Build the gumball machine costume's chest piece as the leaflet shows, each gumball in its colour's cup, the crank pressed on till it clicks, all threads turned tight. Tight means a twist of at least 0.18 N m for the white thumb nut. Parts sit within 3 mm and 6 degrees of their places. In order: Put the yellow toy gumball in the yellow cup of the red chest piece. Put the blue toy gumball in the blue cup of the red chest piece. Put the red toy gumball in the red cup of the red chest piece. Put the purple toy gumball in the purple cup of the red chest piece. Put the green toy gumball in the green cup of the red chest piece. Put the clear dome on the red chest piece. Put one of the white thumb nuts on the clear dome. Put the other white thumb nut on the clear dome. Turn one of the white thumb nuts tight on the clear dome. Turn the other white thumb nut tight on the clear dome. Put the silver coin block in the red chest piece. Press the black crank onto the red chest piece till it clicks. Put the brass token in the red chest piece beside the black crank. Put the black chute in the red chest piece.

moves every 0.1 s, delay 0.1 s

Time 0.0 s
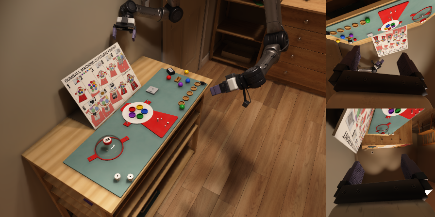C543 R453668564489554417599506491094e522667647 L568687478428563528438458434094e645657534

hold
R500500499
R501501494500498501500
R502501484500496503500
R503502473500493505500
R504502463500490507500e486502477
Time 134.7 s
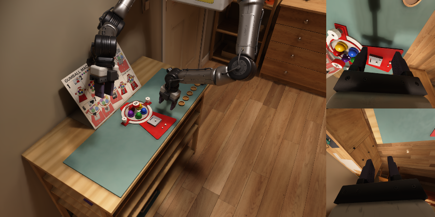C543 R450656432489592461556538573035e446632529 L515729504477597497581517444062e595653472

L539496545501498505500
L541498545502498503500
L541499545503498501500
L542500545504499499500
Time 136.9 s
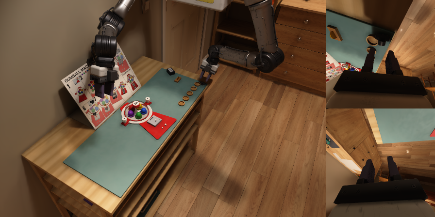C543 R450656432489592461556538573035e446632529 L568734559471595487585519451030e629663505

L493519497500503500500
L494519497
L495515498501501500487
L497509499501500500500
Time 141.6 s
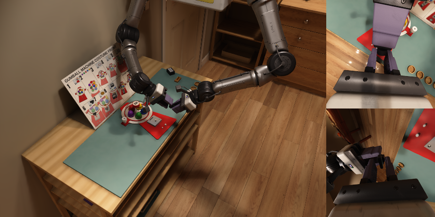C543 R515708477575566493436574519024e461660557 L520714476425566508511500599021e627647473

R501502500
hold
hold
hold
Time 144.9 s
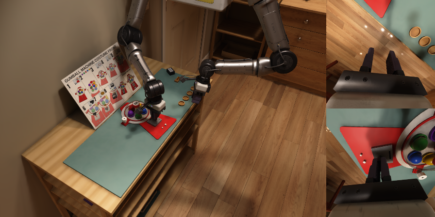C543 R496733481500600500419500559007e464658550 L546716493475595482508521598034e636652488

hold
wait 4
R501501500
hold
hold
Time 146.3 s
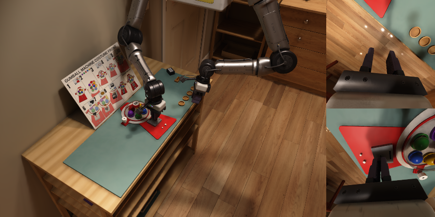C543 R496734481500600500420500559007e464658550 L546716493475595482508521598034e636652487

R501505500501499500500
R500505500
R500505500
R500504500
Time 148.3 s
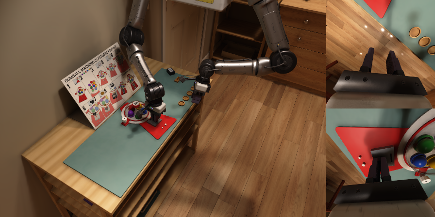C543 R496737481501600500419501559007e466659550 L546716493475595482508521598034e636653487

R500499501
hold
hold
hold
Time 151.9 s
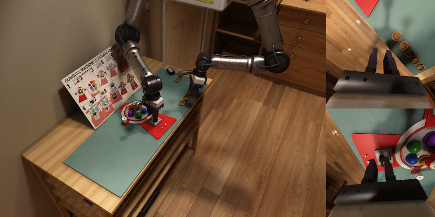C543 R491723475499599487419507559020e458657553 L542715513475596489482506598018e633660502

R473455470485500502500e475486499 L485504563516478504500
R472455470488500502500e477483493 L485507562516478503500
R471454469492500502500 L486510560514478500500
R473455470496500501500 L487513560512478496500
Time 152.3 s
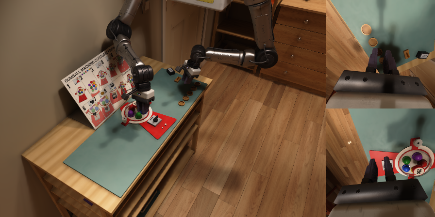C543 R479704462496595470419515557020e448650551 L536717539473596502452484586018e629666524

R473455472499500502500 L488516560509478492500e476507557
R472455472500501502500 L488518558505478489500e471504557
R472455471500501502500 L490520554501479486500
R472455471500500502500 L491519549499480485500
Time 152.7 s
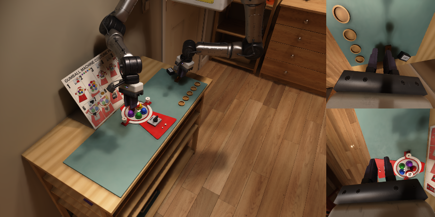C543 R468685450494595469419513557020e443641542 L531725563487599504425488565018e618668549

R472455471499500502500 L494515537498485488500
R473455471497500502500 L496510524498490491500
R474457472496500502500e492473482 L499506511
R476460474495500502500e492474484
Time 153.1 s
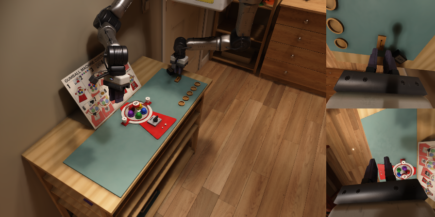C543 R456666439491594466419513557020e440630533 L530730575500600500414500552018e608666561

R481469479496500501500 L500500499500500500500
R488480487497500501500
R494490494 L500500500
hold
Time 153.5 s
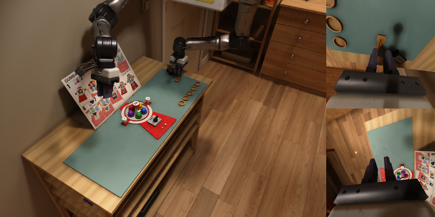C543 R450656432490592462418514556020e438624529 L529730575500600500414500552018e608666561

hold
hold
L500504500
L501509499
L501515499
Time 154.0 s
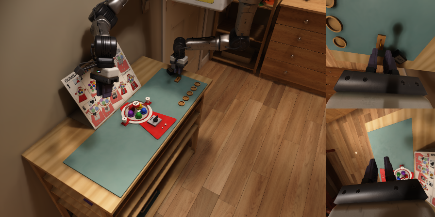C543 R450656432490592462418514556020e438624529 L530731575500600500414500552018e608666561

L501519499
L500519499
L499516499500500500482
L499511500
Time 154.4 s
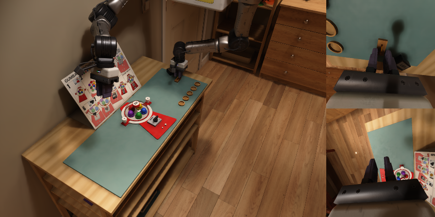C543 R450656432489592462418514556020e438624529 L530739574500600500414500552018e606667560

L500506500
hold
L500501500
hold
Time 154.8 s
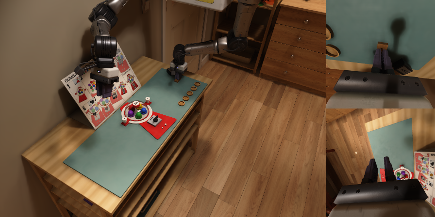C543 R450656432490592462418514556020e438624529 L530741574500600500414500552002e605667560

hold
hold
hold
L500496499
L499491497501500501500e504501495
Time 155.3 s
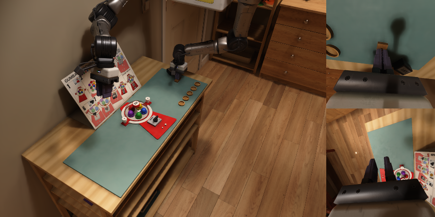C543 R450656432490592462418514556020e438624529 L530740574500600500414500552002e605667560

L494486488501501504500
L488482476502501508500
L482481462503501511500
L477483451503501514500
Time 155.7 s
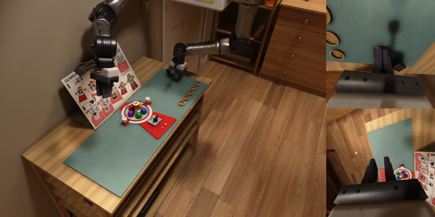C543 R450656432490592462418514556020e438624529 L525733565490599503415490552002e609668554

L474486445501501514500e502508464
L474489444499501512500
L474492443498502510500
L474494442496501507500
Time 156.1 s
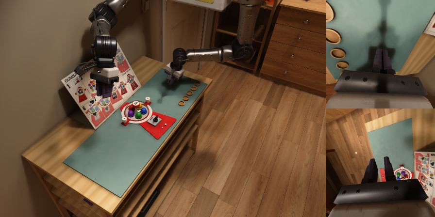C543 R450656432489592462418514556020e438624529 L514729541473596504420475554002e607671539

L475496442495501503500
L476498443495501500500e476503465
L477501442496501496500e471501463
R500500500 L478503441497501493500e465498463
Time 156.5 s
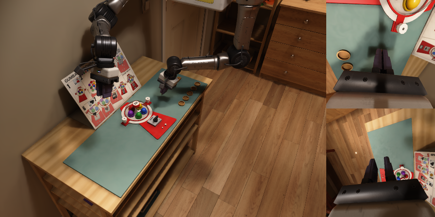C543 R450656432489592462418514556020e438624529 L504728517472596498421478557002e597672525

L477505443499501490500
L479508444500501487500
L481511449501501486500
L484512456502501486500
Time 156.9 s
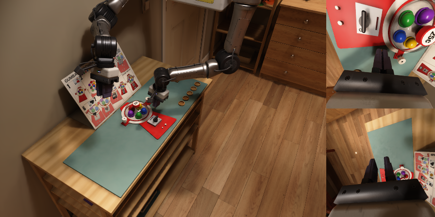C543 R450656432489592462418514556020e438624530 L494731494489599498419492559002e578669510

L489511470502501490500
L494509482501501494500
L499506493
L500502499500500499500
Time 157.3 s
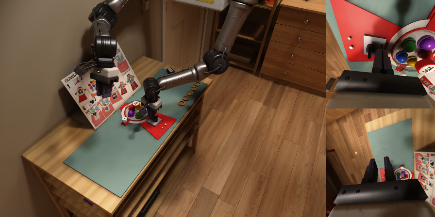C543 R450656432489592462418514556020e438624530 L491735485500600500420500559002e567665505

hold
hold
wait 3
L499500499
L499501499
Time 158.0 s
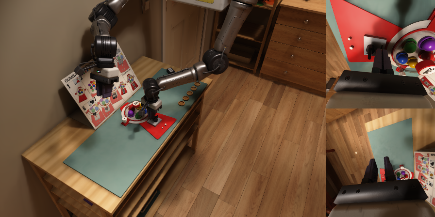C543 R450656432490592462418514556020e438624530 L491735485500600500420500559002e567665505

L498503500500499501500
L499504500
L499505500
L500505500
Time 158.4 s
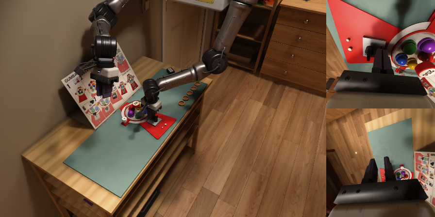C543 R450656432490592462418514556020e438624530 L491737485499600500419499559002e566664505

L500505500
L500505500
L500504500
L500503500
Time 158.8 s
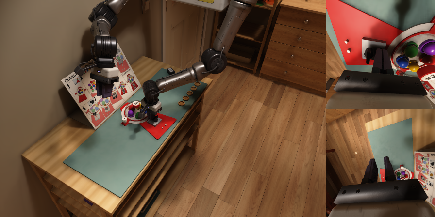C543 R450656432489592462418514556020e438624530 L491739485499600500419499559002e565664505

L500503500
hold
hold
L500500500500500500510
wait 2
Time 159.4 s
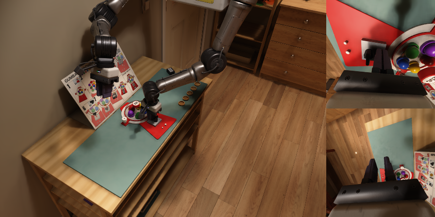C543 R450656432490592462418514556020e438624530 L491739485499600500419499559002e565664505

hold
hold
hold
hold
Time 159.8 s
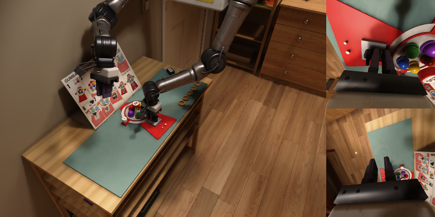C543 R450656432490592462418514556020e438624530 L491739485499600500419499559012e565664505

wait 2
L500496500
L500491501500501501500
L501484506500504502500
L504480514499508504500
L507480528498516508500
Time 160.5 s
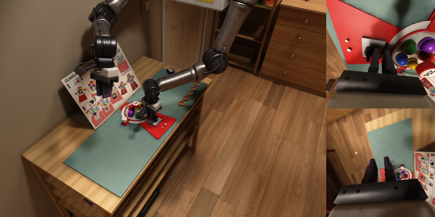C543 R450656432490592462418514556020e438624530 L491734486497600500421498562012e570666506

L510483542497523511500e541511508
L513486552495529512500
L513489557494532512537
L514492560494533511500
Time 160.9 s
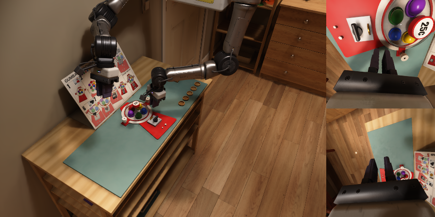C543 R450656432490592462418514556020e438624530 L495727504481598498448492585012e587670509

L515494561495533509500
L516495561495534505500
L517497561496534502500e510500500
L517499562498534500500e502500500
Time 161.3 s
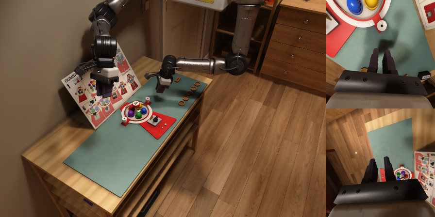C543 R450656432490592462418514556020e438624530 L502725530470596502495496600023e595671511

L518501561499534498500e496501501
L518503562501534497500
L518505561502534497500
L518507561503534498500
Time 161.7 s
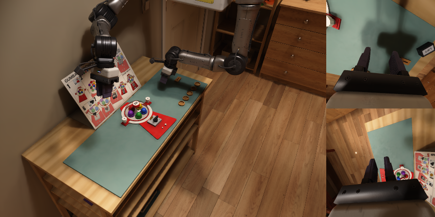C543 R450656432489592462418514556020e438624529 L510725555477596515543496590049e593671513

L517508560503533501500
L516509558502532504500
L515510553502529506500
L511508541502522505500
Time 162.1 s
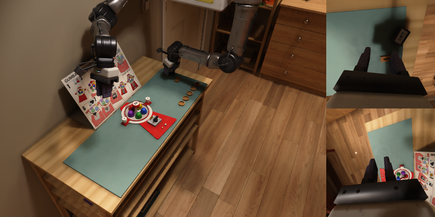C543 R450656432490592462418514556020e438624529 L517729580484595526580497560049e587672518

L508505527501514504500
L504502512500507502500
L501501504
L499500500
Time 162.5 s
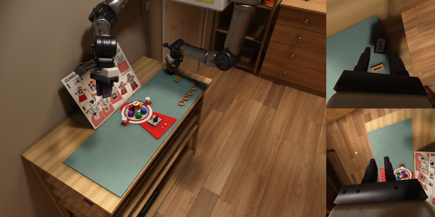C543 R450656433490592462418514556020e438624529 L520731590485594530590500544049e585672521

hold
hold
hold
L499504500
L498508502
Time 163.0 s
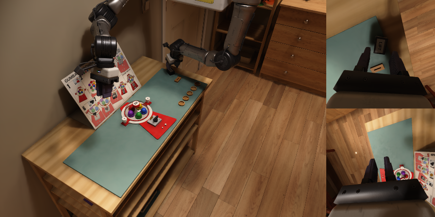C543 R450656432490592462418514556020e438624529 L520731590485594530590500544049e585672521

L497514504
L497518506
L498519506
L498515505501500500482
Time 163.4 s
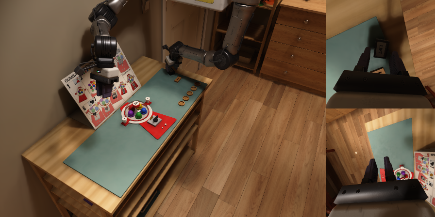C543 R450656432489592462418514556020e438624529 L519737592485594530590500544049e583672525

L498510503
L499506501
hold
hold
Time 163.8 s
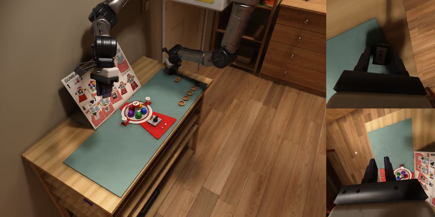C543 R450656432489592462418514556020e438624529 L518741593485594531590499544041e582672526

hold
hold
L500500500499500500495
hold
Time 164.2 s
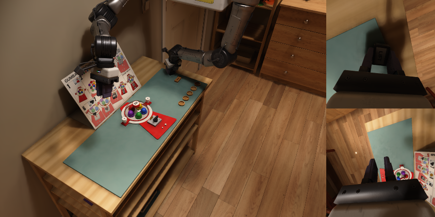C543 R450656432490592462418514556020e438624529 L518741593485594531590500544036e582672526

L500500500500500500500
L500500500
L500499499500499500500
L499495496500498500500
L499490491499495499500e503499491
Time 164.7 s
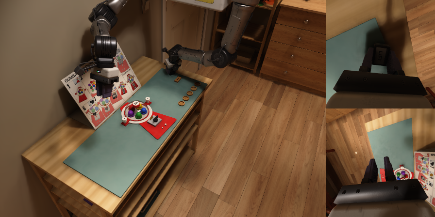C543 R450656432490592462418514556020e438624529 L518741593485594530589500545036e583672526

L498483477498489498500
L497478464498483498500
L496477452497477498500
L495479445497473498500
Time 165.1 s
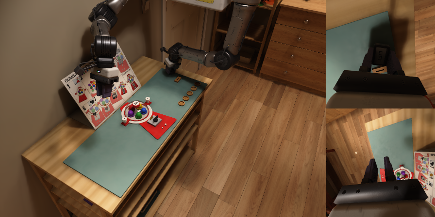C543 R450656432490592462418514556020e438624530 L517733582482595525579499561036e589672519

L494481442497471499500
L494483441498471500500
L494486440499470501500
L494488439499470501500
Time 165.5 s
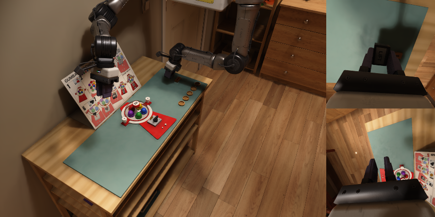C543 R450656433490592462418514556020e438624530 L515725557475596513548500588036e599671512

L494491439500470502500
L494494439500470502500e512497489
L495497438500470500500
L495498438501470499500
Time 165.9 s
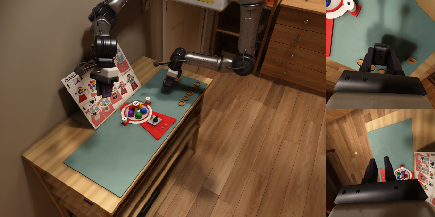C543 R450656433490592462418514556020e438624530 L512722532470595501506501600036e604670508

L495501440501470499500
L496504439499470499500
L496507439499470499500
L496510439498470500500
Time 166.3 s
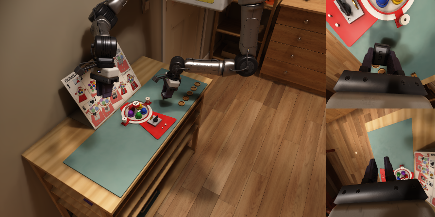C543 R450656432490592462418514556020e438624530 L510723506474596489463500593036e603669506

L496513440498470502500e486500496
L495515444497472503500e484499495
L496519452497477503500
L497520464498482503500
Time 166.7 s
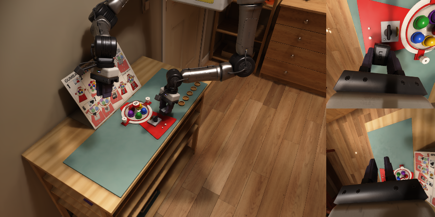C543 R450656432489592462418514556020e438624530 L508729481479595477428501569036e596669505

L499519479499489502500
L499514490499495501500
L499507497
hold
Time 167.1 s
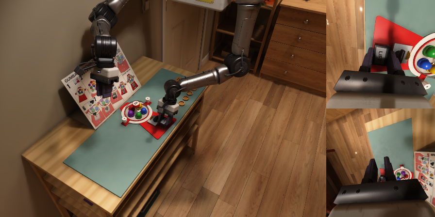C543 R450656432489592462418514556020e438624530 L507736473480594472419500558036e593669505

hold
L500500501
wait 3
L500501500
L500502500
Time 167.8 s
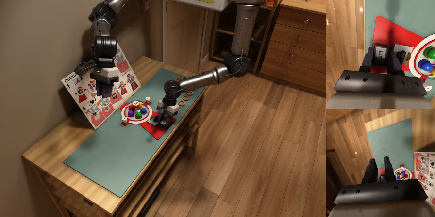C543 R450656432490592462418514556020e438624530 L507736473480594472419500558036e593669505

L500503500500501501500
L499503500
L500504500
L499504500
